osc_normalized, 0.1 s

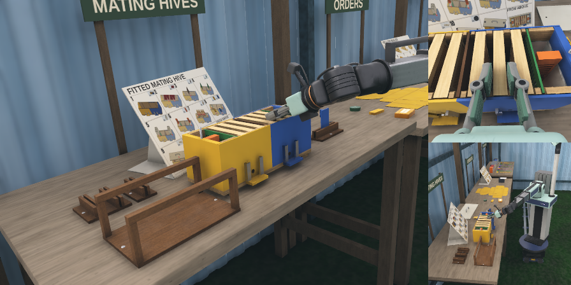R 838 -170 151, 42 -80 -44, -89 -46 0, 23. Camera 1206 748 408, -19 -93 -31, -97 23 -10

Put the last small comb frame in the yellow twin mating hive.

[0.000, -0.001, 0.003, 0.000, 0.000, 0.000, 0.30]
